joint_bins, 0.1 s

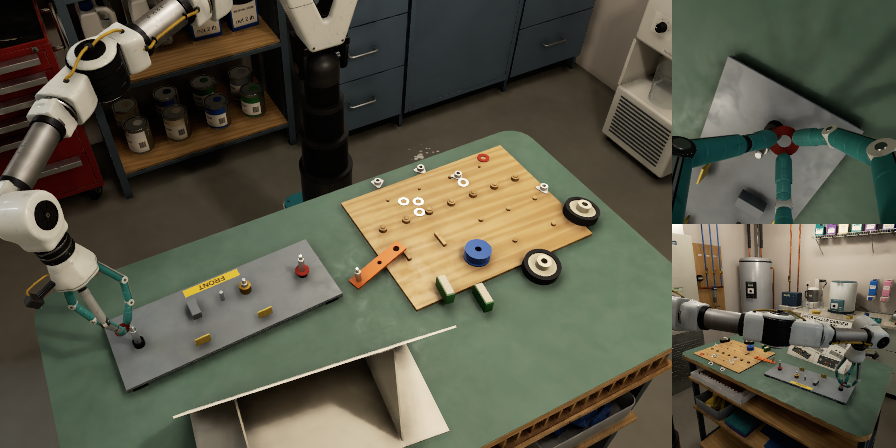R joints 77 68 -82 32 -74 82 -38, 549 -677 69, 15 20 -97, -99 2 -15, 16, tips 0 -14 199, 13 8 200, -12 6 199. Torso joints 397. Base. Camera 1349 -593 1066, -62 28 -73, 44 90 -2

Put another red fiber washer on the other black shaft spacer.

135 127 124 136 118 131 139 2 128 128 128 128 128 128 128 128 128 128 128 128 128
